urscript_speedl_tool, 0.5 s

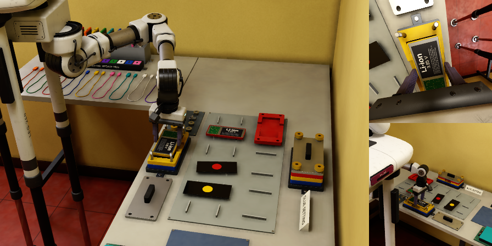R -89 870 1365, -6 100 4, -97 -7 23, 67. Base. Camera 929, -2 51 86, 100 4 0

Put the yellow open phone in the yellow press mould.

speedl(in_tool([0.007, -0.010, 0.009, 0.00, 0.00, 0.00]), a=5)
rq_move(124)
set_base([0.000, 0.000, 0.000])
